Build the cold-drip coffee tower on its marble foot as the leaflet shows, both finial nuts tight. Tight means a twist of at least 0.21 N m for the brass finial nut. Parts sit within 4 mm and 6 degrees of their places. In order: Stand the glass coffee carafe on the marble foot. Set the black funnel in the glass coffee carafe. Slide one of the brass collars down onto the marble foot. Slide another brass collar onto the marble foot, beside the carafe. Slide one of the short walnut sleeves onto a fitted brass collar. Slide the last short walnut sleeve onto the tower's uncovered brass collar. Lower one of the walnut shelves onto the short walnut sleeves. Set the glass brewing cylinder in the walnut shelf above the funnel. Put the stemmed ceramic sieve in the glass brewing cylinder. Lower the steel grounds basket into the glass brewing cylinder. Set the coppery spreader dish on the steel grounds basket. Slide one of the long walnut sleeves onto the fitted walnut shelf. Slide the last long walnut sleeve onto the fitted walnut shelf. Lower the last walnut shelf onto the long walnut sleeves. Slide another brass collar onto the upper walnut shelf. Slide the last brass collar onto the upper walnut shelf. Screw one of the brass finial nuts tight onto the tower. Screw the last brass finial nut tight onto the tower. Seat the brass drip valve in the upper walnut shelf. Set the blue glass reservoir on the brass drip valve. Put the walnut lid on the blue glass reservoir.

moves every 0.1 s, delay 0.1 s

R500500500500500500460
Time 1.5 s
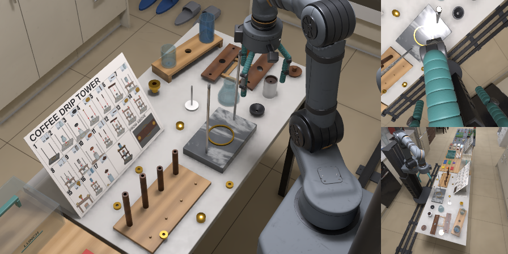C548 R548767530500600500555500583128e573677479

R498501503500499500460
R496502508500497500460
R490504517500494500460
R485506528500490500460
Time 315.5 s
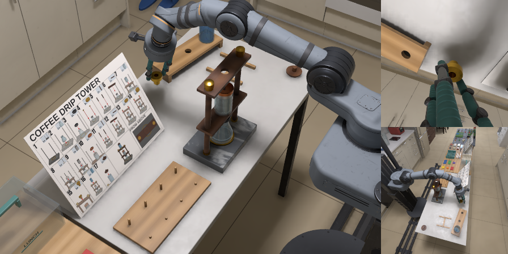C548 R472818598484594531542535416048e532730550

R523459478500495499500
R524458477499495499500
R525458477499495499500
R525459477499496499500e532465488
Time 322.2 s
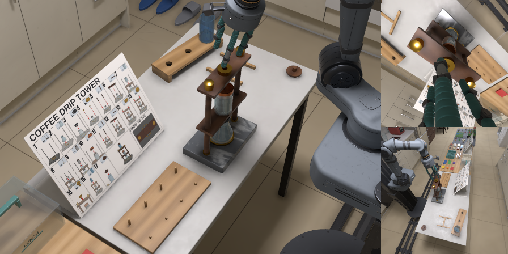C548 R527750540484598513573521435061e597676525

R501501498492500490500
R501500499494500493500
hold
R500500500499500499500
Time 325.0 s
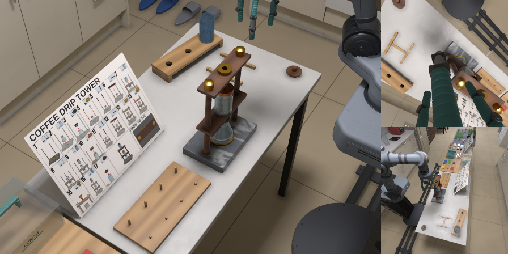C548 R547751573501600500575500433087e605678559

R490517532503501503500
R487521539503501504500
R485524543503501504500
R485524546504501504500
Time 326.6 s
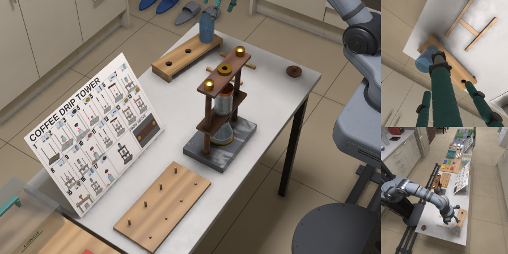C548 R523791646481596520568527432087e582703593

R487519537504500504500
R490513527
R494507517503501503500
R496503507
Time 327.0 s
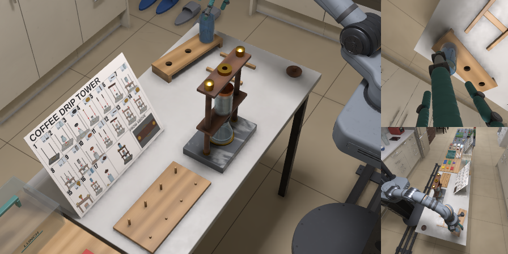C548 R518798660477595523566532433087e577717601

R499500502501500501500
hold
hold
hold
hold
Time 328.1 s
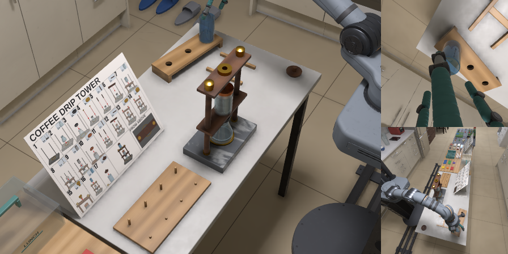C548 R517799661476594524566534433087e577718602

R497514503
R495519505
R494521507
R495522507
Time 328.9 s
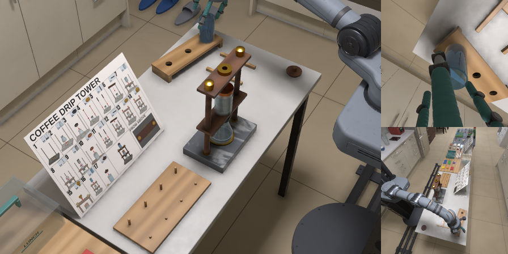C548 R514813664476594524566534433087e572731605

R499502501
hold
R500500500500500500477
hold
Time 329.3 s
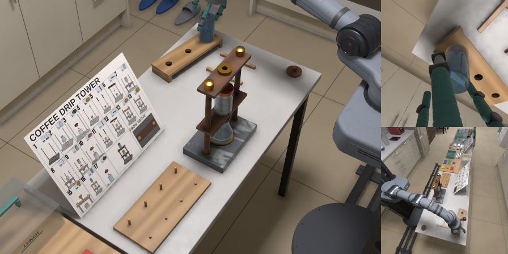C548 R513815665476594524566534433087e571733605

hold
hold
hold
hold
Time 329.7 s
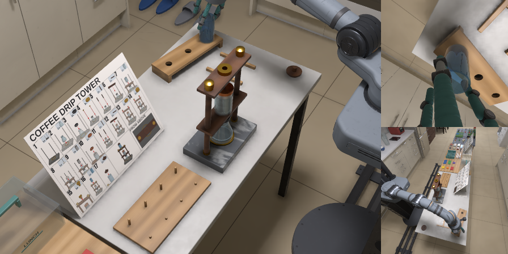C548 R513815665476594524566534433068e571733605

hold
R500497500
R500493500500500500506
R500486500
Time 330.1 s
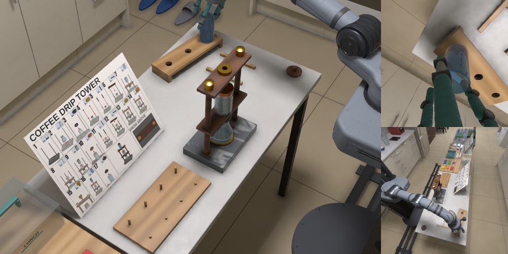C548 R513814665476594524566534433068e571733605

R500483499
R500485499
R500490500
hold
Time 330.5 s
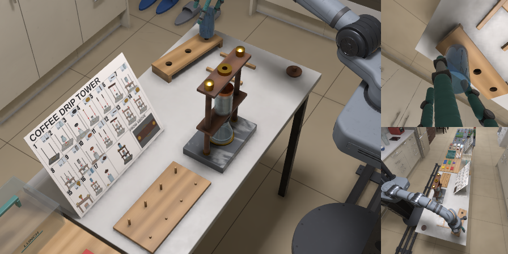C548 R513808665476594524566534433068e572730605

hold
hold
hold
R500495495
R500490489e505484495
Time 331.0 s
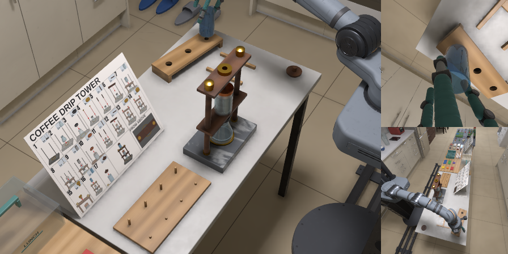C548 R513808665476594524566534433068e572730605

R501482479e507473490
R501475471500499500500e509465484
R500470464
R501467460499498499500
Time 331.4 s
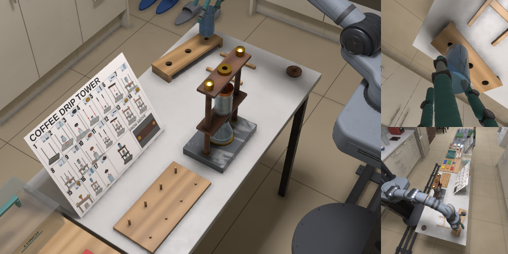C548 R513801657475594525566535433068e575719600

R501466459
R501466459
R500467459499499499500
R499466458
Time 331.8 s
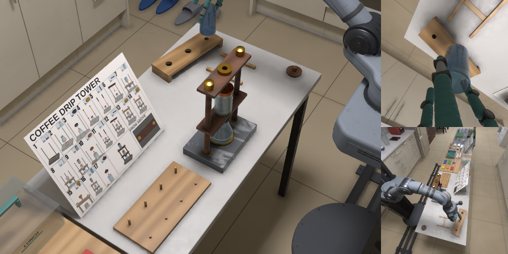C548 R513786640475594525567535435068e579703589

R500466459499499499500
R500466459499498499500
R500466459
R499466459499499499500
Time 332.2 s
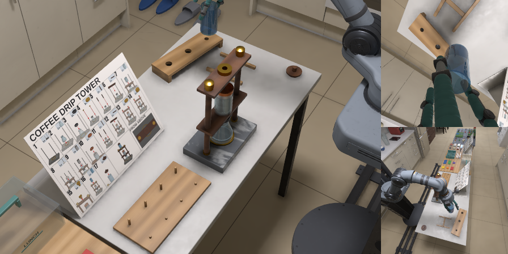C548 R513771622475594524569535436068e584692578

R499467459499499499500
R499467459
R499466459500499500500
R499466459500498500500
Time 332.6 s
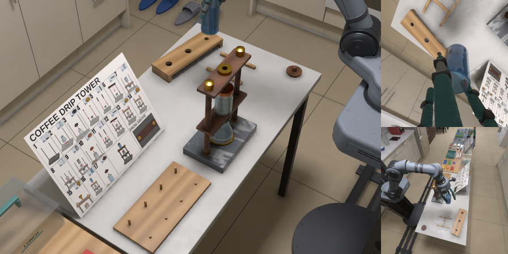C548 R513757605475594523570534437068e588686567

R501467458
R503470457499499499500
R506474455499499499500
R509478453500498499500
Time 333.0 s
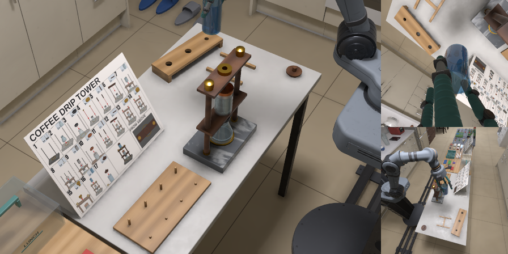C548 R514742587474594523571535438068e591681558

R513483451
R516488450499499499500
R519493451499498499500
R521497453e518495490
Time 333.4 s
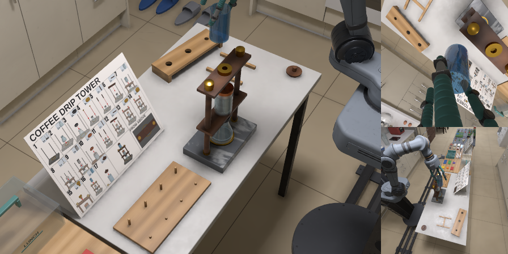C548 R519735566473594522572535440068e597678549

R521500456499499499500
R520501462499499499500
R514501472
R508500483
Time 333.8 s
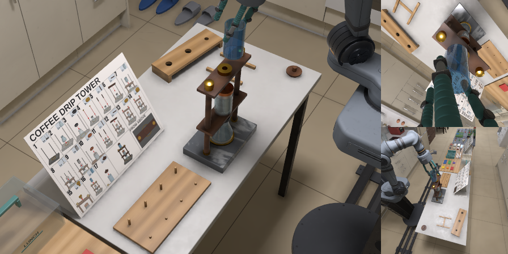C548 R528734547473594522573535442068e605676545

R503500492
hold
hold
hold
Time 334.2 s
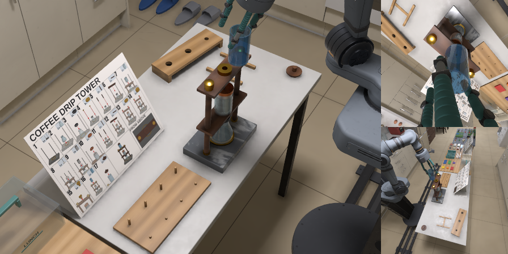C548 R530734543473594521574534442068e606676544

R496501501
R491503502
R485506503
R481508504499500500500
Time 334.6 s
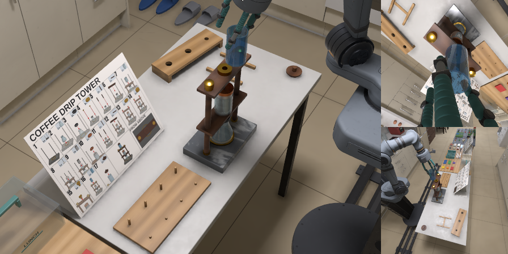C548 R528735543474594521574534442068e604676544

R483507503
R488505503
R495504501
R499505500
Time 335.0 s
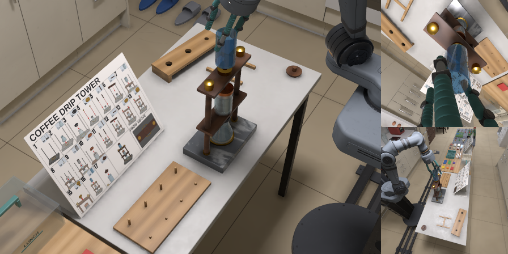C548 R521738544474594520574533441068e598677543

R501506499
R500506500
R500506500
R500507500
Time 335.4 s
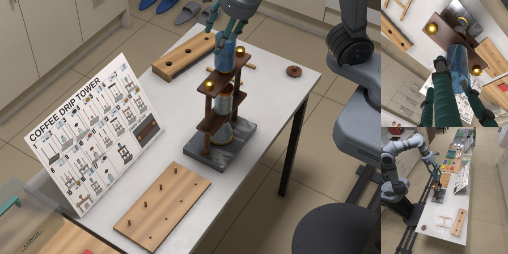C548 R521741544473594521574534441068e598677543

R501507500
R501506500
R500503499
R500502499
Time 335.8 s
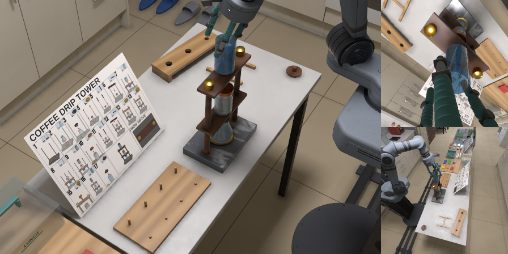C548 R521744544473594520574534441068e599677543

hold
hold
R500502500500500500511
hold
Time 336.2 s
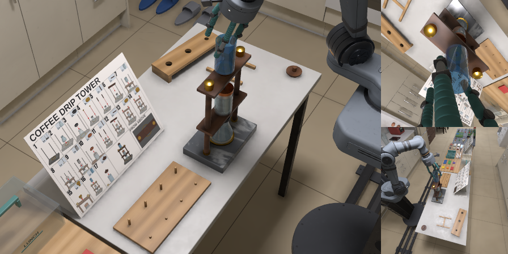C548 R521744544474594521574534441068e598677543

hold
hold
R500499500
hold
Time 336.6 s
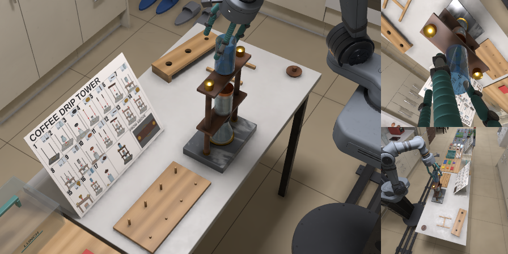C548 R521744544474594521574534442079e598677543

hold
hold
R501494499
R503487497
R506478496
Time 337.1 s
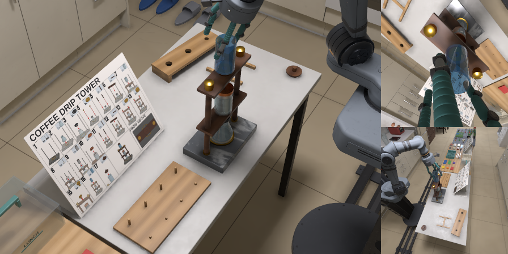C548 R521743544474594521574534442079e598677543

R507472495
R507474498
R507481503500500499500
R509492516499500498500
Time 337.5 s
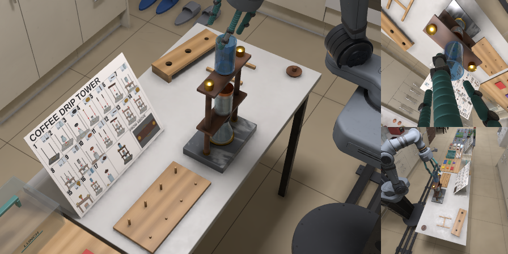C548 R524732542473594520574534442079e600677542

R512502528498500497460
R515507540498500497460
R518510547498500497460
R520514547498500497500
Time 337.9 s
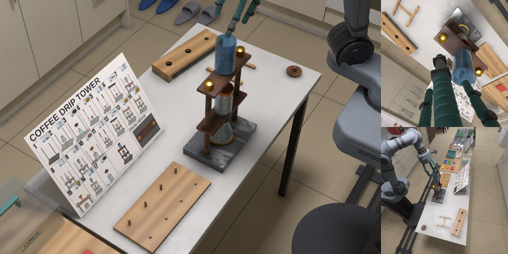C548 R528731551476595519575530441075e603676547

R522518545498500497500
R524524540497500497500
R525529535497500497500e518501517
R526534530498500497500e518501515
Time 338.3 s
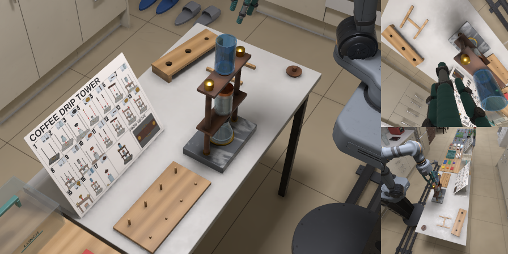C548 R539740573481597514577524440038e611676555

R527537526499500497500
R527539523499501498500
R527540521498501498500
R527540522498500498500
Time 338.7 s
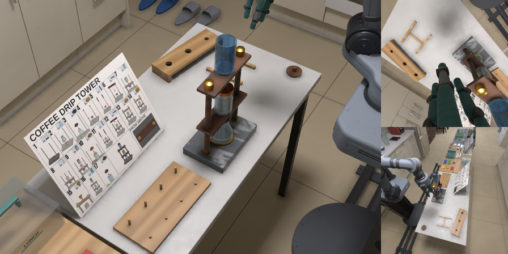C548 R550756585485598512577519439038e618677560

R527539523498500497500
R528539522498500497500
R527540522498500498500
R527540522499500498500
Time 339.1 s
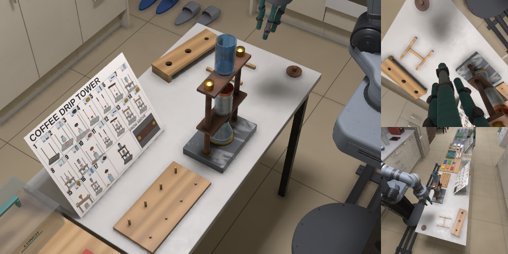C548 R562774595490599508578513439038e619677565

R528540522499500498500
R527539522498500498500
R527539523498500497500
R527540523499500497500
